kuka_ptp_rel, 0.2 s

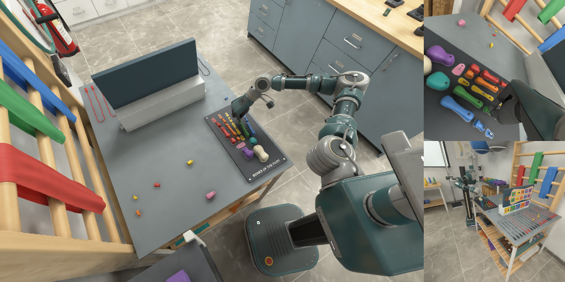R joints 96 134 -110 105 111 -50 -53, 202 -549 837, 0 -1 -100, 98 21 0, 0, tips 9 41 124, 18 47 124, 6 44 67, -10 41 59, -21 41 53. Torso joints 640. Base. Camera 427 19 1692, -7 -48 -88, -98 18 -2

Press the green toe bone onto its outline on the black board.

PTP_REL {A1 -2.00, A2 -1.79, A3 4.42, A4 2.68, A5 -0.11, A6 -1.51, A7 3.63}
GRIP(0.1)
SET_thumb({thumb_x -0.1, thumb_y -9.9, thumb_z 1.3})
SET_index({index_x -1.8, index_y 10.3, index_z 1.6})
SET_middle({middle_x 0.0, middle_y -0.5, middle_z 3.1})
SET_ring({ring_x 0.3, ring_y -0.5, ring_z 2.6})
SET_little({little_x -0.5, little_y 0.0, little_z 2.5})
SET_base({forward 0.2, left -0.6, turn_left -0.03})
